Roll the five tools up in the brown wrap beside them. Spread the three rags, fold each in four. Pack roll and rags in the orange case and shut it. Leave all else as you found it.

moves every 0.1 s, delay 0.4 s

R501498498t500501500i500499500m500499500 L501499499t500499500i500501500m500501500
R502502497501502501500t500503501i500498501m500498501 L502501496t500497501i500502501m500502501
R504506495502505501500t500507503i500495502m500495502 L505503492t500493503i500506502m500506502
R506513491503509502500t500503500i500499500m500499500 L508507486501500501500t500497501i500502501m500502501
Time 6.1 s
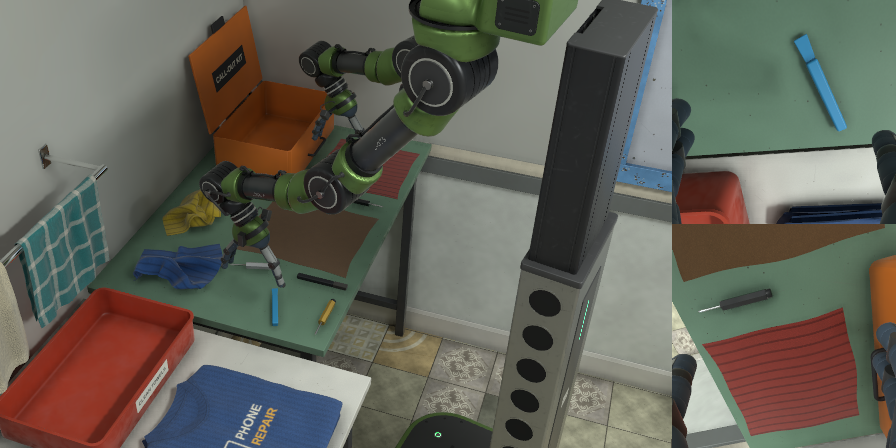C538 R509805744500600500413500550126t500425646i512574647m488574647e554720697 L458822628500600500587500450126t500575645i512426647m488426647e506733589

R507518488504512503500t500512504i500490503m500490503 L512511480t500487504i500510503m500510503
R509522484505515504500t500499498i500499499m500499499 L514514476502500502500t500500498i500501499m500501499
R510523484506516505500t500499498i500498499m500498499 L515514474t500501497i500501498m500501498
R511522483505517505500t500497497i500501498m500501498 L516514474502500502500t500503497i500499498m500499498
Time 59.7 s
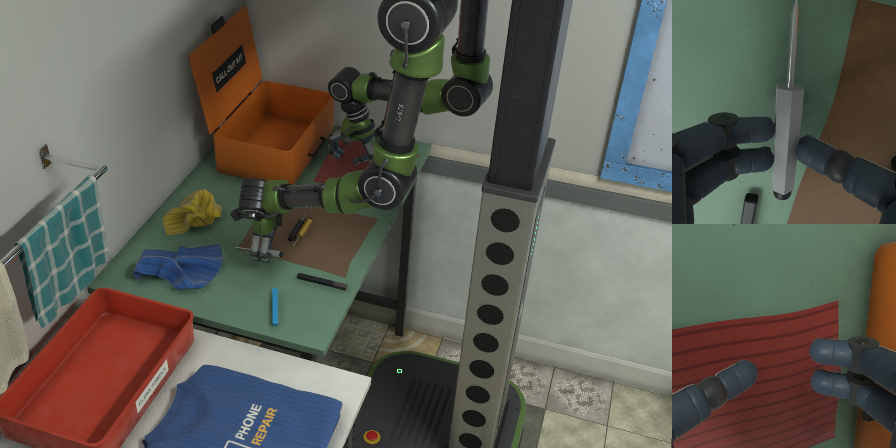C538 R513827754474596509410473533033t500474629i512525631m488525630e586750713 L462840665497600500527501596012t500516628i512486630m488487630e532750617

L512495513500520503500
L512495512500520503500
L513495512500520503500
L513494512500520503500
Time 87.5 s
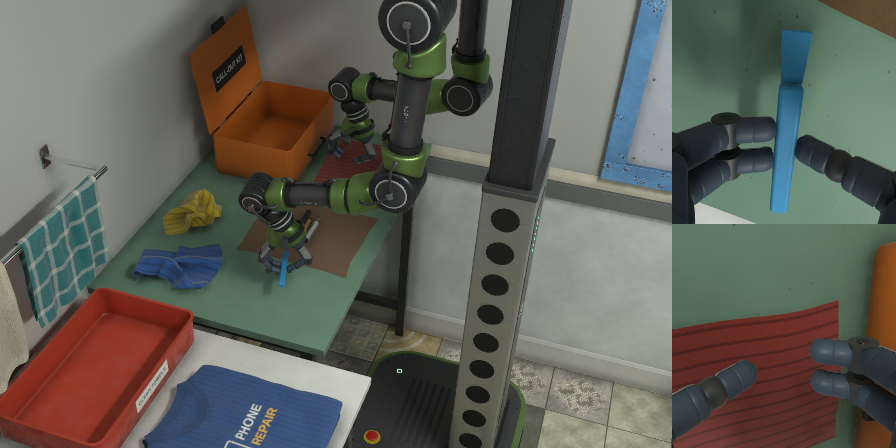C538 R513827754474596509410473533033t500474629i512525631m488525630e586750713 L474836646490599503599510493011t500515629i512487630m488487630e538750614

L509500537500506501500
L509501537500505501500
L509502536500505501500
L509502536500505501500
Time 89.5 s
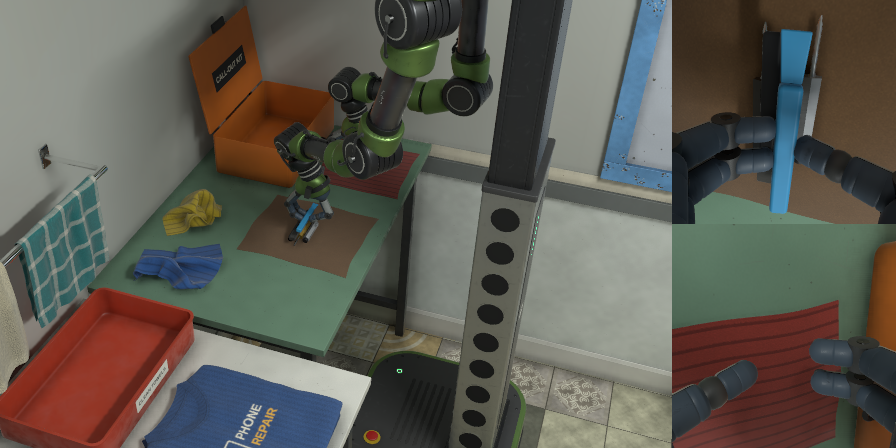C538 R513827754474596509410473533033t500474629i512525631m488525630e586750713 L486838698484598506593517466010t500515628i512487630m488487630e525746636

L500504500
hold
hold
hold
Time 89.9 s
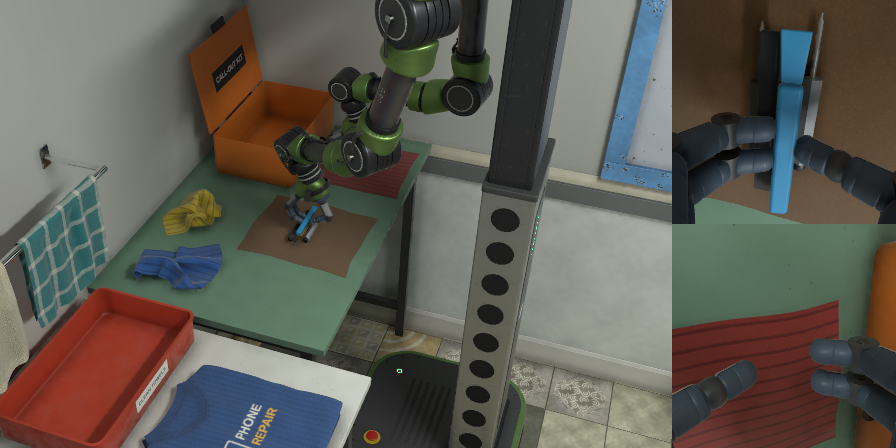C538 R514827754474596509410473533033t500474629i512525631m488525630e586750713 L486841698484598506593517466010t500515628i512487630m488487630e524745638

Lt500498499
Lt500499500i500501500m500501500
Lt500501500i500499500m500499500
Lt500502500i500498500m500498500
Lt500503500i500496500m500496500
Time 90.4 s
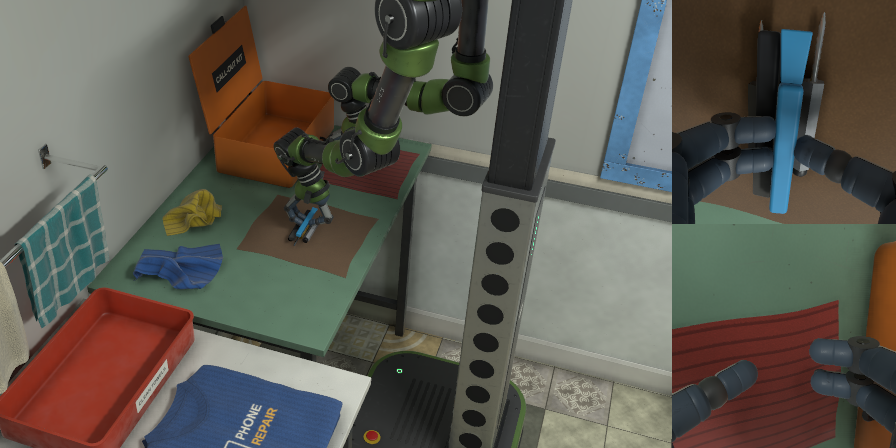C538 R513827754474596509410473533033t500474629i512525631m488525630e586750713 L486842699484598506593517466010t500515628i512487630m488487630e523745638

Lt500504500i500495500m500495500
Lt500505500i500493500m500493500
Lt500505501
hold
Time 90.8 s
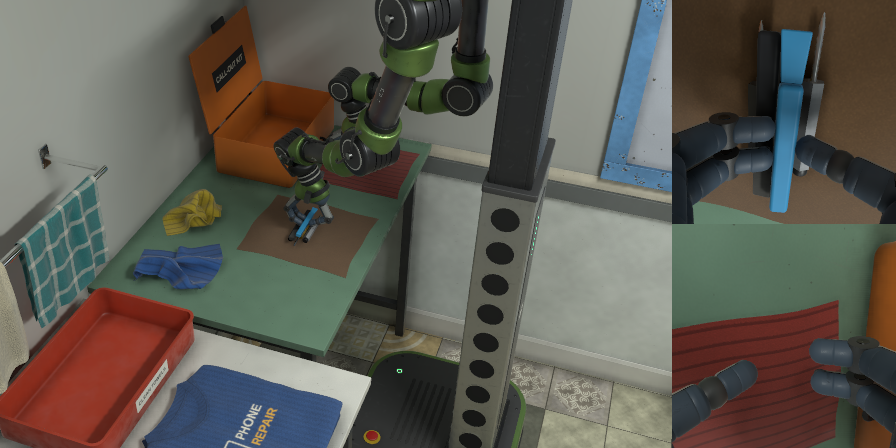C538 R513827754474596509410473533033t500474629i512525631m488525630e586750713 L486842699484598506593517466014t500516629i512486631m488486631e523745638

hold
hold
hold
L501498499
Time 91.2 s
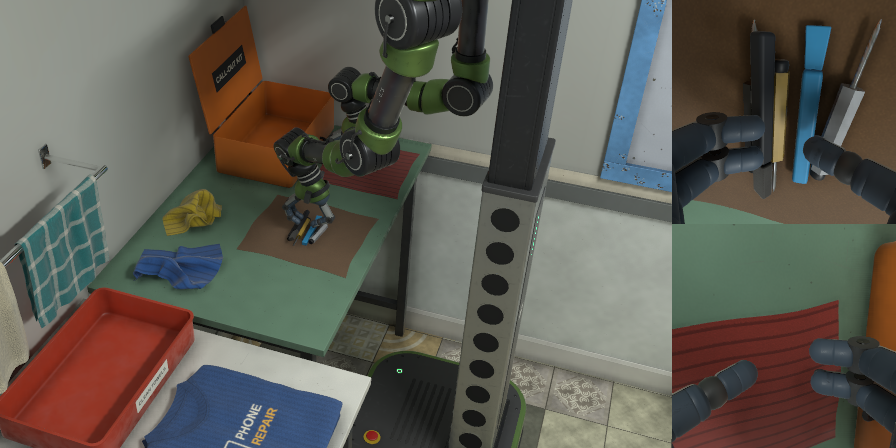C538 R513827754474596509410473533033t500474629i512525631m488525630e586750713 L486842699484598506593517466026t500522629i512479631m488479631e523745638

L501496499
L501493498
L502491499501501501500
L502490498
L502490498t500501500i500499500m500499500
L500490497500500501500
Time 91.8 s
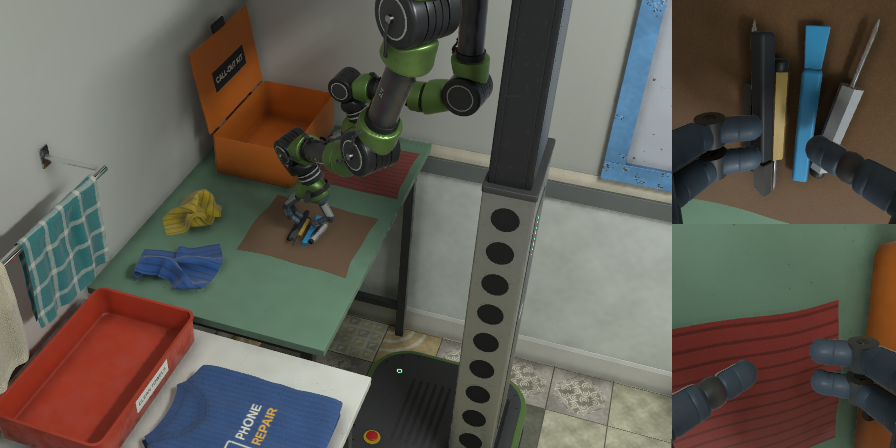C538 R513827754474596509410473533033t500474629i512525631m488525630e586750713 L486841699484598506593517466028t500523629i512478631m488478631e524745638

L499490496t500502500i500498500m500498500
L495491491500500501500
L491491487t500502500i500498500m500498500
L487492481501500502500
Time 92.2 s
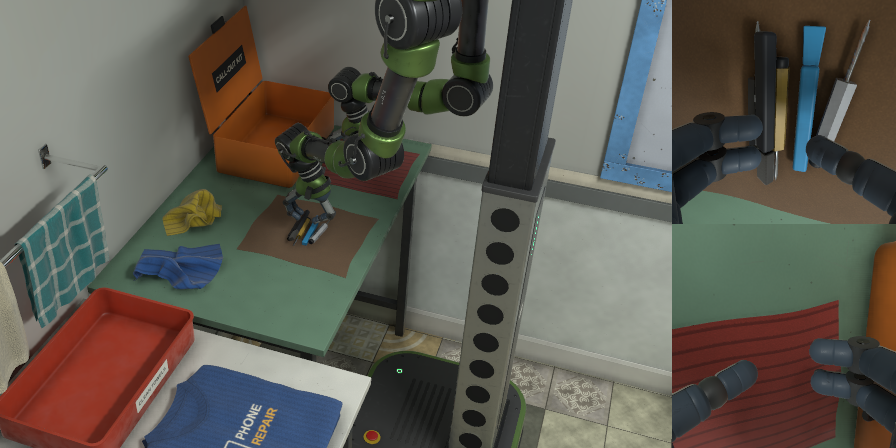C538 R514827754474596509410473533033t500474629i512525631m488525630e586750713 L486837698483598507592519466029t500523630i512477631m488478631e526746635

L484492477t500502500i500498500m500498500
L482492474501499502500
L481491474501500502500t500503500i500498500m500497500
L481492473500500503500t500502500i500498500
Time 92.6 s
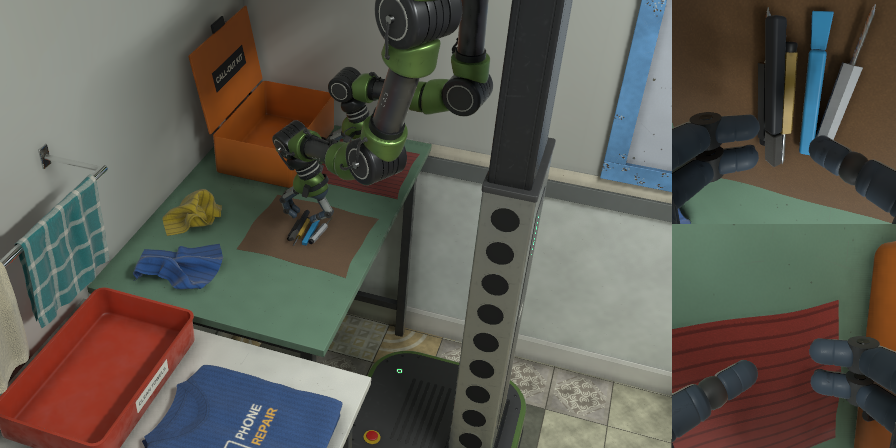C538 R513827754474596509410473533033t500474629i512525631m488525630e586750713 L484835695482598507592519466032t500525630i512476631m488476631e527747633

L481492474t500502500i500498500
L484493477500500502500
L487495482
L493497489
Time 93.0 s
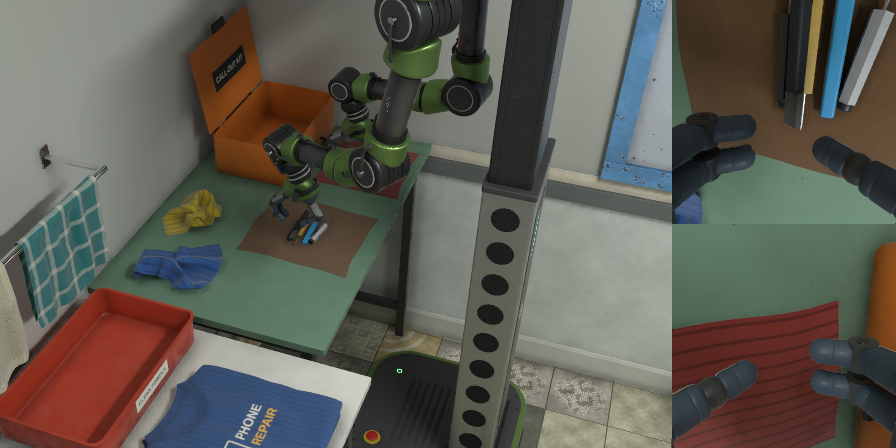C538 R513827754474596509410473533033t500474629i512525631m488525630e586750713 L477832687480598508592522466037t500528630i512474631m488473631e528748628

hold
hold
hold
hold
